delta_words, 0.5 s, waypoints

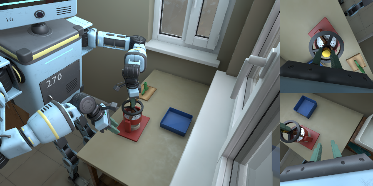R -95 641 516, 51 85 13, 24 1 -97, 30. L -28 683 726, 1 100 0, -22 1 98, 27. Base. Camera 877, 1 64 77, 100 -2 0

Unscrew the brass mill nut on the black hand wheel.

R right 0 tipaway 0 L up 2 away 1 ccw 64 close 27 B500500500
